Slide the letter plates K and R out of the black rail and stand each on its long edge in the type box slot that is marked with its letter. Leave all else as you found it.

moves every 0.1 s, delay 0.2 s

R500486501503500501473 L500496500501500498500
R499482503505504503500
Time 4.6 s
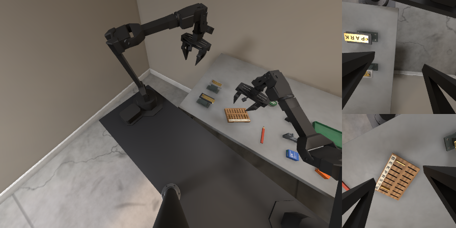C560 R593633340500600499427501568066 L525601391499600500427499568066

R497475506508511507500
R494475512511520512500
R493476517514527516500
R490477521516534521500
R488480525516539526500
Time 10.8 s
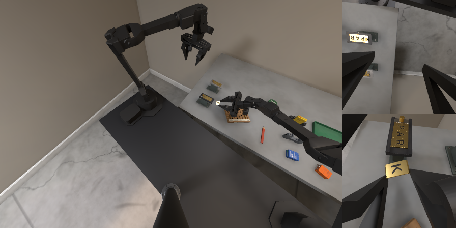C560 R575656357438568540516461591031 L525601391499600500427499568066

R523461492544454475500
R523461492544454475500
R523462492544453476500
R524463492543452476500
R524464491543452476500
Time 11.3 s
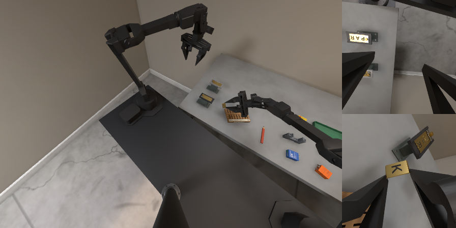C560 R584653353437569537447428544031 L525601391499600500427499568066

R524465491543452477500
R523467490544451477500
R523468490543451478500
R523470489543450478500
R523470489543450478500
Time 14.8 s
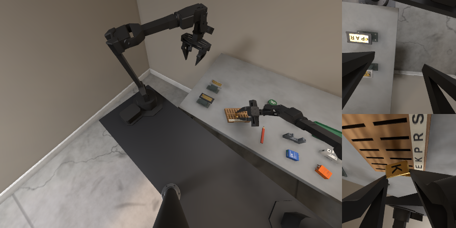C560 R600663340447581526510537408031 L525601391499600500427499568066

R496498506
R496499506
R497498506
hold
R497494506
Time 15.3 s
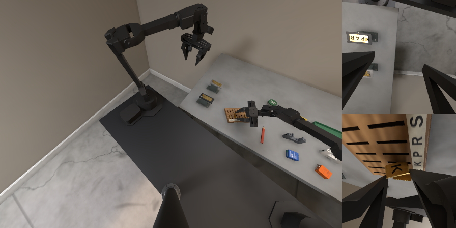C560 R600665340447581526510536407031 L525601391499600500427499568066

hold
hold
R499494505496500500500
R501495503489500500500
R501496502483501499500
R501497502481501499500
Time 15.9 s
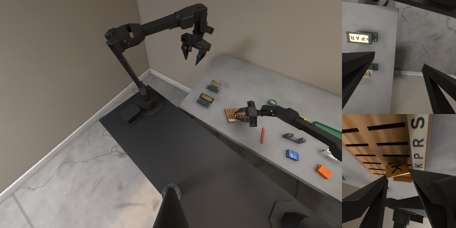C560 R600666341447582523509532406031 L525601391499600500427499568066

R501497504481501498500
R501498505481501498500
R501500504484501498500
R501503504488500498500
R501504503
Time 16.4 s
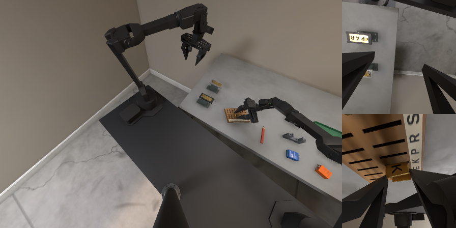C560 R601665342449586502507506400031 L525601391499600500427499568066

hold
hold
R500505501499500499500
hold
R500502501500500499500
R499489503506500500500
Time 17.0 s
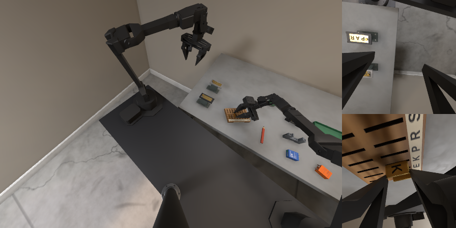C560 R601665342449586497507501400031 L525601391499600500427499568066

R498476504511500501500
R498473504514499501500
R498473503515500501500
hold
R498472504
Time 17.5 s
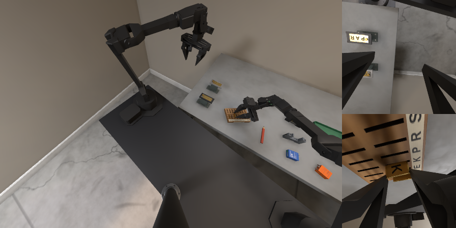C560 R600665342449586502508508401031 L525601391499600500427499568066

hold
hold
hold
R499483504502500500500
R499493502499500500500
R499497502496500499500
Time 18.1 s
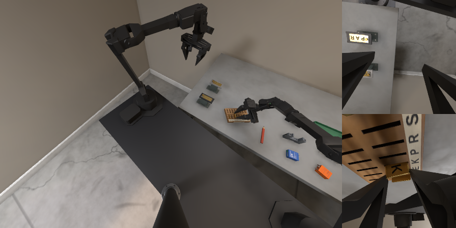C560 R600666341449586505508510401031 L525601391499600500427499568066

R499500503494500499500
R498502504493500499500
R498501505494500500500
R498498505496500500500
R498496504
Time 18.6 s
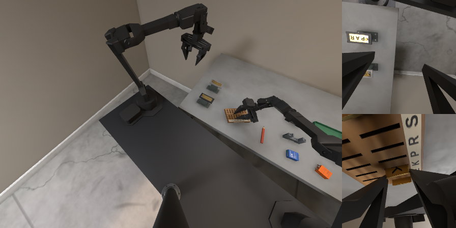C560 R601667341450586498507502400031 L525601391499600500427499568066

hold
hold
R498495503501500500510
R498495503501500500508
hold
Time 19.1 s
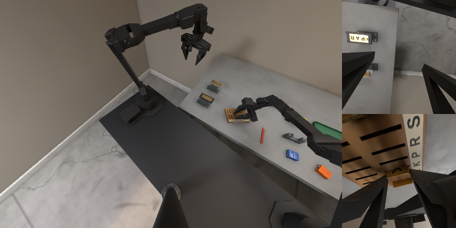C560 R601668341450586496507499400041 L525601391499600500427499568066

hold
R499484506503500500500
R502468509506500500500
R505456510507500500500
R507448510
R508442511506507502527
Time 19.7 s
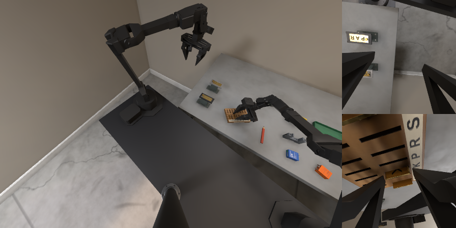C560 R601668341450587495507498400039 L525601391499600500427499568066

R505442511503516504500
R497445512498527506500
R486447514494536508500
R477451517490543511500
R470454521488546513500
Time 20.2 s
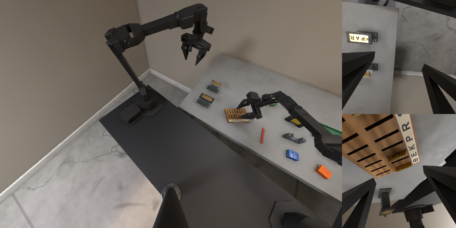C560 R602658343447585501483491402066 L525601391499600500427499568066

R464458522487548516500
R462462523486548517500
R461472522484548518500
R460486521481547520500
R460494520479546521500
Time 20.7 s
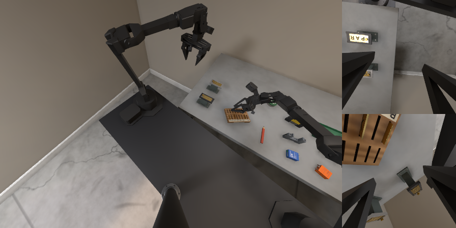C560 R590653350439577518432461438066 L525601391499600500427499568066

R461497520478545523500
R464501518478543524500
R467504516479538523500
R471503514482533521500
R475502512485527518500
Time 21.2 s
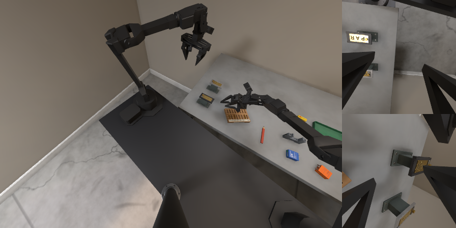C560 R576654357434567535429430502066 L525601391499600500427499568066

R480501511490519514500
R484499511
R488497510499505504500
R491492509
hold
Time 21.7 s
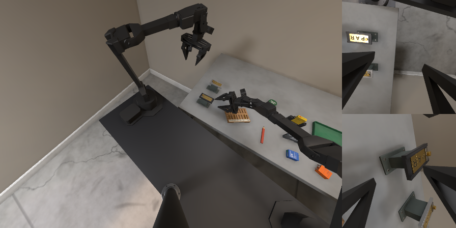C560 R569657360433562542446422530066 L525601391499600500427499568066

hold
hold
R494494509504501500500
R489498513504502500500
R485502515
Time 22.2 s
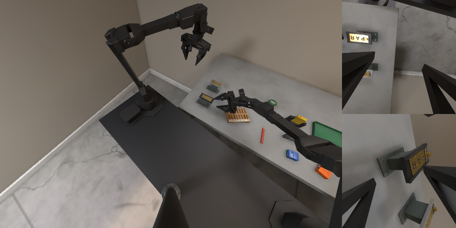C560 R568657361434562542446421530066 L525601391499600500427499568066

R483504514
R486504511
R490505508
R494507506503500501500
R497506505504500501500
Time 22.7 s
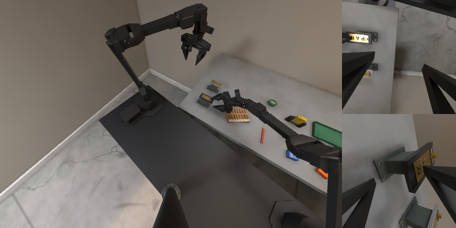C560 R564663364435562544446421530066 L525601391499600500427499568066

R501497504504500501500
R506486503504500501500
R511484500503501501500
R514483498
R516483497
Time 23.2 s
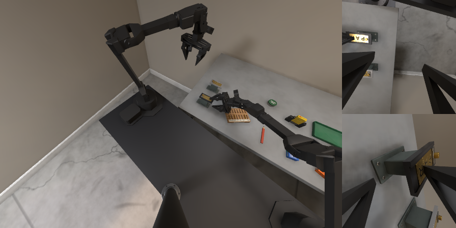C560 R564663365433559545447419527066 L525601391499600500427499568066

R516484496
R516484496
R516482496
R514472497503500499500
R512462499501502500473
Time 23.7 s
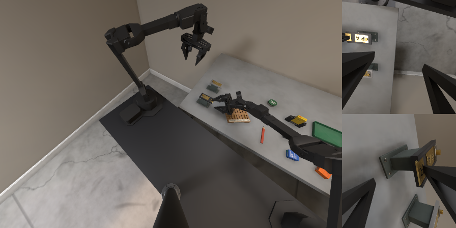C560 R567663362433559545448419527066 L525601391499600500427499568066

R511458499494508505500
R511463498485516510500
R511462499477525517500
R510459499471531522500
R508455499468535524500
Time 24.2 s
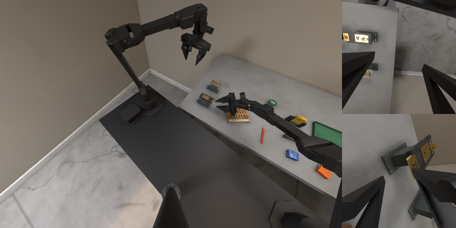C560 R571660360435562544459423549039 L525601391499600500427499568066

R506452500467536525500
R501449502467537525500
R496450504468536525500
R493464506470534522500
R490478507473529519500
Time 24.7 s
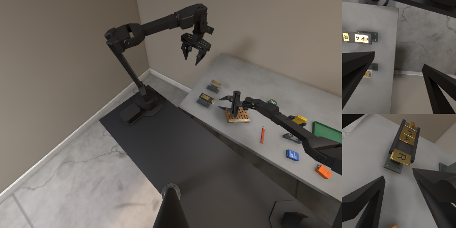C560 R573656359437565543518459589039 L525601391499600500427499568066

R488484508479522514500
R487490508485516510500
R488497508492509506500
R489497508497505503500
R491495507
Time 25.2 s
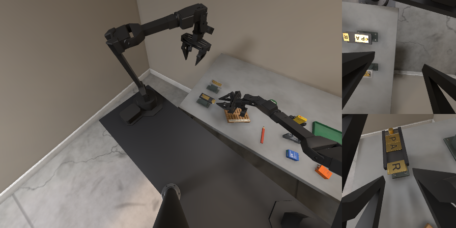C560 R570654360439567541551494586039 L525601391499600500427499568066

R494493506
hold
hold
R495492505503499502500
R493494505
R492496506502499502500
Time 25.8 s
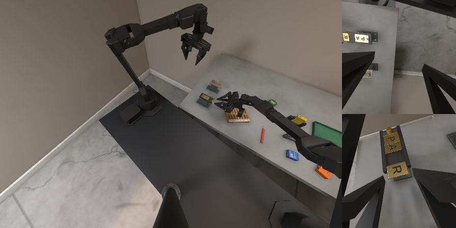C560 R569656361439568541553496585039 L525601391499600500427499568066

R492496506
R493494506502500501500
hold
R496492504
hold
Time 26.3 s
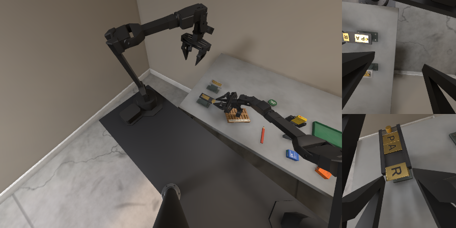C560 R567658362438567541552496585039 L525601391499600500427499568066

R497490504502500500461
hold
hold
hold
hold
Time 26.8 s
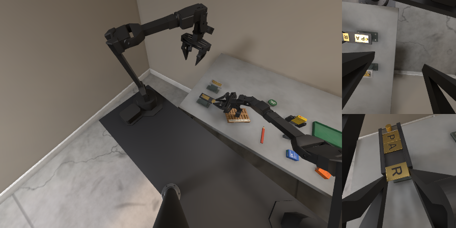C560 R567658362438568541552496585031 L525601391499600500427499568066

hold
R498476504504501502500
R500465504506502503500
R502463504506503503500
R505462503507503502500
R507462503
R508462502
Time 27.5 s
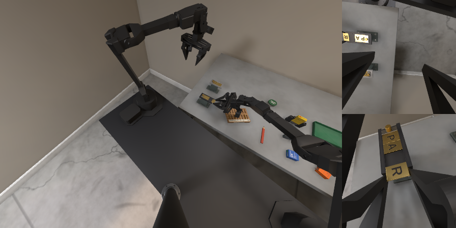C561 R569659355439567542554497584031 L527603384499600500428499569066

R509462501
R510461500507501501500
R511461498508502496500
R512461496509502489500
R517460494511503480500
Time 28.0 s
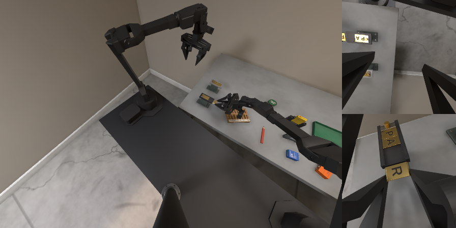C560 R570657360440568543554495584031 L525601391499600500427499568066

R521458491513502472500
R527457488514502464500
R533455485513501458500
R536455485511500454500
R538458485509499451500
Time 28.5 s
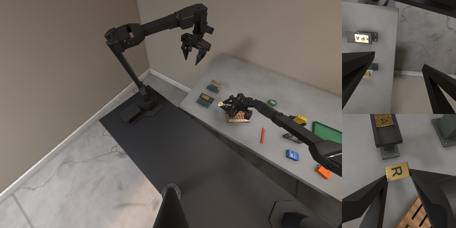C560 R580655354471582549550469581031 L525601391499600500427499568066

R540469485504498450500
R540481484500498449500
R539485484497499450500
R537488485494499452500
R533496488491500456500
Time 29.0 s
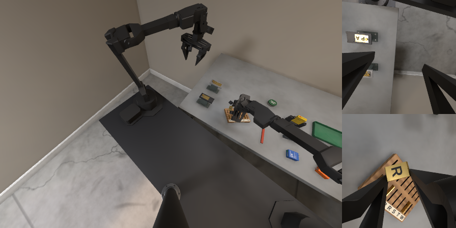C560 R596651348526583550519445581031 L525601391499600500427499568066

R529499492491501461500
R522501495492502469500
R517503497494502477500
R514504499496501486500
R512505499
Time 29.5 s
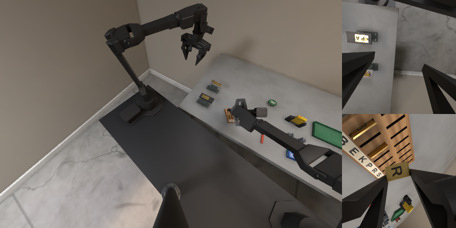C560 R608653343564566539494454588031 L525601391499600500427499568066

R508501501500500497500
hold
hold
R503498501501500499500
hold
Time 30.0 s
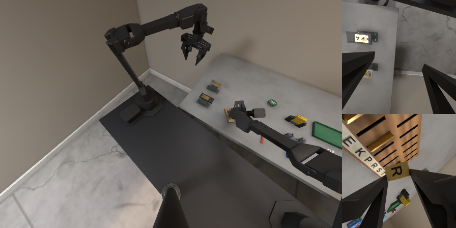C560 R610656342568563537492456590031 L525601391499600500427499568066

R502497501
R502497502
R502498503499502499500
R502499505498503498500
R502499506498504498500
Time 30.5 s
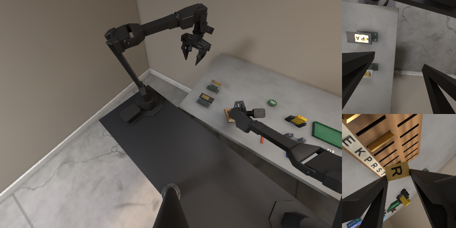C560 R610656342569562537491457590031 L525601391499600500427499568066

R502499506499503499500
R502499506
R502498506
hold
R502495505
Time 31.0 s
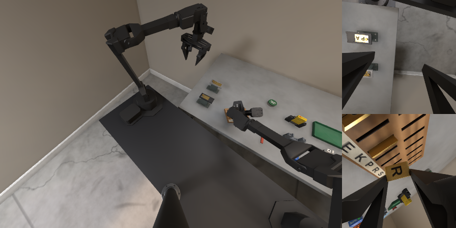C560 R611659343571562532493460591031 L525601391499600500427499568066

hold
hold
hold
R502495505502500500500
R503497506503500500500
R504498507
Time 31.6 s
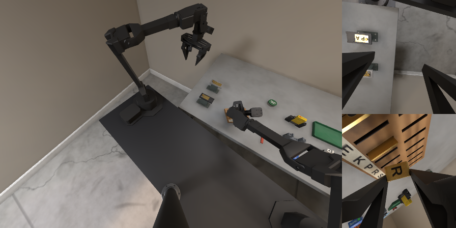C560 R611659343571562532494460592031 L525601391499600500427499568066

R503498508
R503498507
R502497507
R502496506
hold
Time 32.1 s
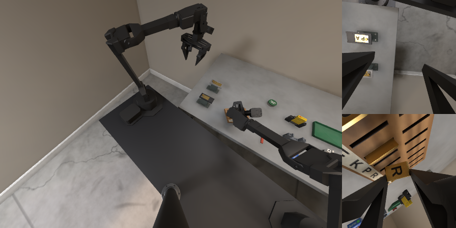C560 R612661344572562532494460591031 L525601391499600500427499568066

hold
R501494502496500500500
R501495499489500500500
R502496497483501500500
R502497498481501500500
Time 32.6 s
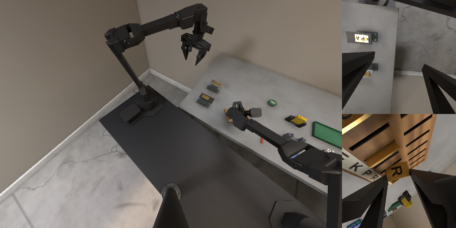C560 R612662344572563530493464593031 L525601391499600500427499568066

R502498501481502500500
R501499503482502500500
R501500503485502500500
R501501503489501500500
R501499503493501500500
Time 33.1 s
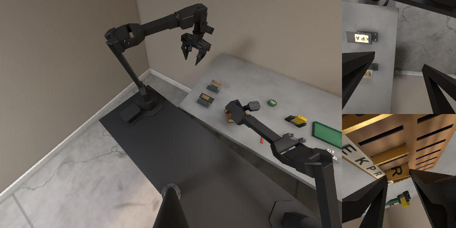C560 R613663343573568511493491599031 L525601391499600500427499568066

hold
hold
hold
R501496503501501501510
R501496502501501501508
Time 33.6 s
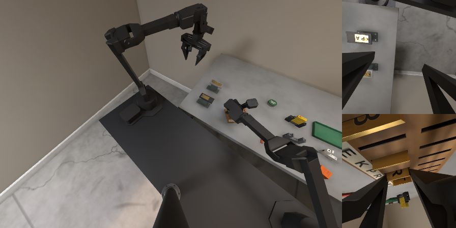C560 R613664343573568506493498600031 L525601391499600500427499568066

R501496502
hold
R499487503503500501500
R495471505505500502500
R492459506506500502500
R490450506507500502500
R487440506
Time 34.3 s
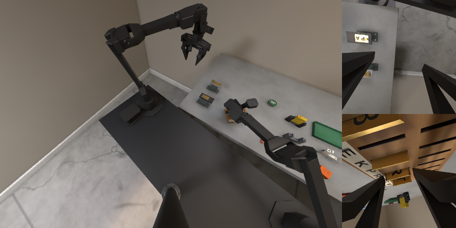C560 R613664343573568506494498600039 L525601391499600500427499568066

R485430505
R486428504506501501500
R487436501504501500500
R490447500503502500500
R492460499
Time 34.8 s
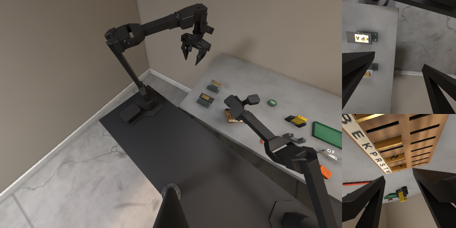C560 R609652344573568506494498600039 L525601391499600500427499568066

R494473499
hold
R498488499
hold
hold
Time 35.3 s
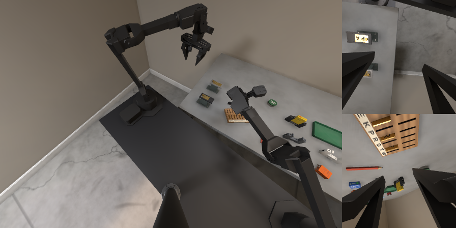C560 R607641343573568506495497600039 L525601391499600500427499568066

hold
hold
hold
hold
hold
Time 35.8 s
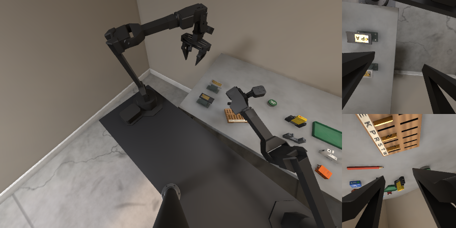C560 R607641343573568505495497600039 L525601391499600500427499568066

hold
hold
hold
hold
hold
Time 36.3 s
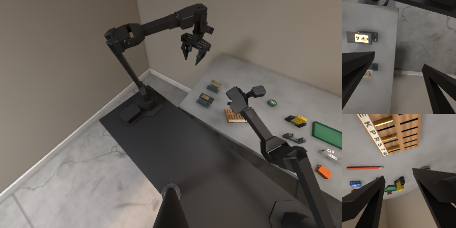C560 R607641343573568505495497600039 L525601391499600500427499568066

done
